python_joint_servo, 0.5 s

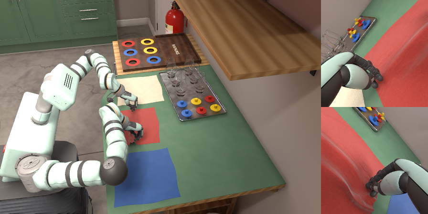R joints 125 51 -74 120 106 -114 134, 547 -20 18, 0 0 -100, 100 0 0, 0, tips 11 46 102, 18 43 105, 4 34 101. L joints 108 82 -60 134 103 -104 111, 544 180 19, 0 0 -100, -100 0 0, 0, tips 13 -56 94, 19 -42 103, 4 -37 100. Torso joints 32. Base. Camera 521 -886 943, 12 75 -65, 99 -16 0
right.servo_j([2.186, 0.886, -1.298, 2.089, 1.844, -1.981, 2.337])
right.gripper.move(0.000)
right.move_thumb(0.011, 0.046, 0.102)
right.move_index(0.018, 0.043, 0.105)
right.move_middle(0.004, 0.034, 0.101)
left.servo_j([1.894, 1.436, -1.054, 2.331, 1.796, -1.807, 1.936])
left.gripper.move(0.000)
left.move_thumb(0.013, -0.056, 0.094)
left.move_index(0.019, -0.042, 0.103)
left.move_middle(0.004, -0.037, 0.100)
torso.move(0.032)
base.move(0.000, 0.000, 0.000)

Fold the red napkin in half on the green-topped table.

right.servo_j([2.204, 0.888, -1.297, 2.091, 1.864, -1.986, 2.342])
right.gripper.move(0.008)
right.move_thumb(0.012, 0.029, 0.105)
right.move_index(0.019, 0.050, 0.106)
right.move_middle(0.003, 0.047, 0.106)
left.servo_j([1.906, 1.440, -1.049, 2.326, 1.817, -1.815, 1.932])
left.gripper.move(0.017)
left.move_thumb(0.011, -0.025, 0.104)
left.move_index(0.020, -0.053, 0.105)
left.move_middle(0.003, -0.051, 0.105)
